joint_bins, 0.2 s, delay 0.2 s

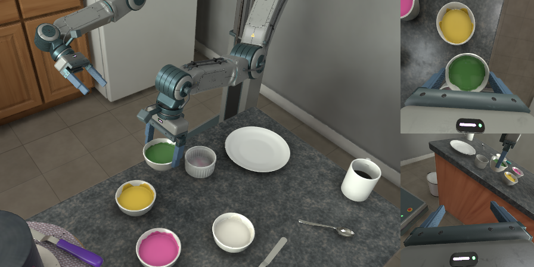R joints 54 -8 33 51 -96 57, 725 30 98, -22 81 -55, 80 47 36, 110. L joints 45 15 63 13 -98 -7, 750 395 96, 17 0 -98, -1 -100 0, 101. Torso joints 891. Camera 1218 954 815, -55 -50 -67, -71 70 7

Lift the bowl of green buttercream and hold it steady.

126 123 118 147 146 135 255 124 117 134 119 126 132 213 128
